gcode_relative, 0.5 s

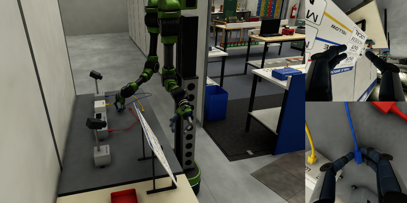R 444 -52 21, 19 -20 -96, -65 71 -28, 8, tips 0 -12 143, 12 13 145, -12 13 145. L 170 699 229, 50 65 -58, -79 61 0, 44, tips 0 31 145, 12 -30 146, -12 -30 147. Base. Camera 511 1711 899, -18 -89 -42, -98 21 -3

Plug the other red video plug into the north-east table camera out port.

T1 G91 G1 X-0.3 Y0.0 Z-0.4 A0.0 B0.0 C0.0 S7.3
T1 M100 (thumb) 0.0 -10.4 4.2
T1 M100 (index) 0.0 7.9 2.7
T1 M100 (middle) 0.0 7.7 3.1
T2 G91 G1 X0.0 Y0.0 Z0.0 A0.0 B0.0 C0.0 S44.0
